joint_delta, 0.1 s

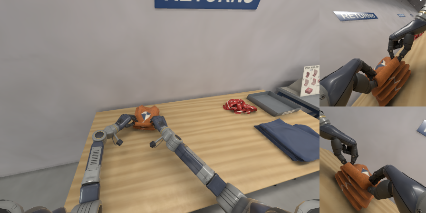R joints 22 26 -63 81 -24 -16 48, 606 45 907, 62 33 -71, 62 34 70, 2, tips 16 38 125, 26 56 126, 8 55 129, -10 43 56, -22 42 51. L joints 31 19 -20 78 81 -49 -76, 614 171 909, 58 -41 -71, -57 42 -71, 1, tips 16 -37 124, 25 -54 126, 7 -52 126, -10 -43 56, -22 -42 51. Torso joints 595. Base. Head 0 40. Camera 118 0 1465, 76 0 -65, 0 -100 0

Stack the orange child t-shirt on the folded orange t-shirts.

R500505498500505497500498t502518491i496494496m498492492r500499502l501499500 L499503499499498500504499t502482492i497506496m499504495r500501502l501502502 B500500500
